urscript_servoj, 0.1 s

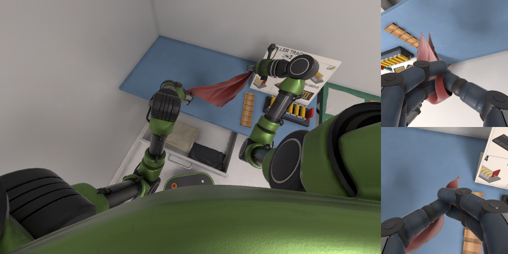R joints 33 16 126 56 -105 84, 570 -391 1171, 70 -14 -70, -19 -98 0, 0, tips 0 -2 140, 12 1 143, -12 7 145. L joints -39 7 139 -29 -89 -113, 472 -56 1170, 42 -53 -74, 86 49 13, 0, tips 0 1 140, 12 -5 143, -12 -6 144. Torso joints 692. Base. Head -9 66. Camera 92 -10 1675, 40 -6 -91, -15 -99 0
servoj([0.5787, 0.2720, 2.2003, 0.9740, -1.8261, 1.4731]) # right
rq_move(255) # right
set_thumb([0.000, -0.002, 0.140]) # right
set_index([0.012, 0.001, 0.143]) # right
set_middle([-0.012, 0.007, 0.145]) # right
servoj([-0.6850, 0.1140, 2.4277, -0.5072, -1.5573, -1.9731]) # left
rq_move(255) # left
set_thumb([0.000, 0.001, 0.140]) # left
set_index([0.012, -0.005, 0.143]) # left
set_middle([-0.012, -0.006, 0.144]) # left
set_torso([0.692])
set_base([0.000, 0.000, 0.0000])
set_head([-0.1493, 1.1487])

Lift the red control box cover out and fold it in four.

servoj([0.5781, 0.2546, 2.1917, 0.9681, -1.8117, 1.4511]) # right
set_thumb([0.000, 0.016, 0.129]) # right
set_index([0.012, -0.012, 0.135]) # right
set_middle([-0.012, -0.012, 0.135]) # right
servoj([-0.6852, 0.0919, 2.4201, -0.5075, -1.5312, -1.9586]) # left
rq_move(254) # left
set_thumb([0.000, -0.015, 0.130]) # left
set_index([0.012, 0.010, 0.135]) # left
set_middle([-0.012, 0.012, 0.135]) # left
set_torso([0.667])
set_base([0.000, 0.000, 0.0004])
